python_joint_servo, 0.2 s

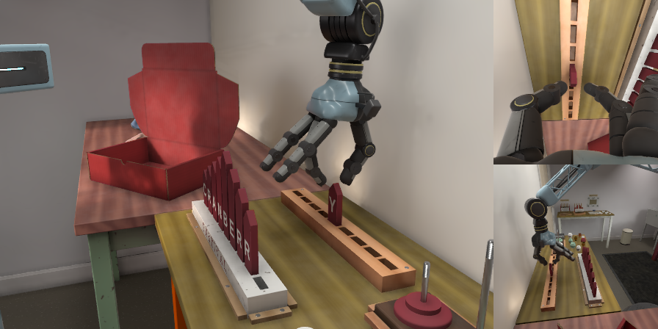R joints -12 66 47 84 -52 58 -157, 628 497 125, -6 -7 -100, -63 -77 9, 30, tips 0 -28 176, 30 122 160, 0 26 178, -30 125 157. Torso joints 661. Base. Camera 933 -273 385, -52 80 -28, 84 54 -3
arm.servo_j([-0.214, 1.153, 0.815, 1.472, -0.911, 1.014, -2.735])
arm.gripper.move(0.030)
arm.move_thumb(0.000, -0.028, 0.176)
arm.move_index(0.030, 0.122, 0.160)
arm.move_middle(0.000, 0.026, 0.178)
arm.move_ring(-0.030, 0.125, 0.157)
torso.move(0.661)
base.move(0.000, 0.000, 0.000)

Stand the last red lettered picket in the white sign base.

arm.servo_j([-0.227, 1.187, 0.789, 1.458, -0.935, 0.979, -2.729])
arm.move_index(0.030, 0.125, 0.156)
arm.move_middle(0.000, 0.025, 0.178)
